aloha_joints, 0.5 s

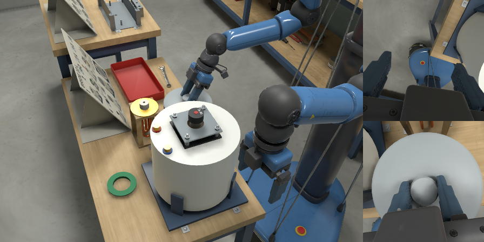R joints 17 -17 99 5 -55 -11, 412 -298 865, 46 -6 -89, -13 -99 0, 41. L joints 0 22 93 0 -115 0, 553 216 1053, 0 0 -100, 0 -100 0, 94. Torso joints 836. Base. Camera 955 526 1691, -38 -61 -69, -85 52 1
[0.001, 0.379, 1.623, 0.000, -2.002, -0.001, 1.00, 0.293, -0.293, 1.728, 0.095, -0.962, -0.200, 0.43, 0.836, 0.000, 0.000, 0.000]

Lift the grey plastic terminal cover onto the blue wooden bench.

[0.001, 0.379, 1.622, 0.000, -2.002, -0.001, 1.00, 0.298, -0.254, 1.511, 0.089, -0.772, -0.184, 0.36, 0.836, 0.000, 0.000, 0.000]
